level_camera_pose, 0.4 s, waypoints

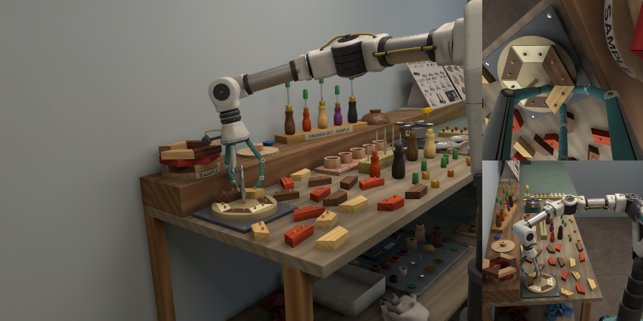R -9 355 1190, 15 99 -5, 27 0 96, 42, tips 0 -32 199, 21 14 198, -21 14 199. Base. Camera 403, -2 22 98, 100 7 0
R498589547515599495527500596042t500500500i500500500m500500500 B500500500

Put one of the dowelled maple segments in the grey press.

R502574547515599496521501598057t500496500i509504501m491503500
